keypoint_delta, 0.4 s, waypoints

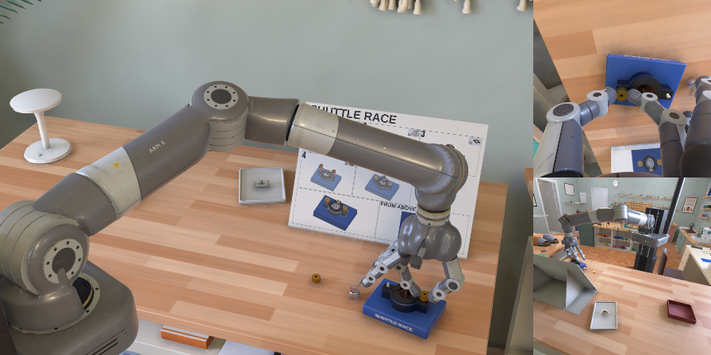R 277 933 1043, 0 100 0, -86 0 51, 14, tips 0 -21 175, 30 109 169, 0 17 178, -30 109 169. Base. Camera 1013, -2 54 84, 100 3 0

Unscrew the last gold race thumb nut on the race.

R501500499489501521508501482t500520492i500492505m500470485r500489506 B500500500
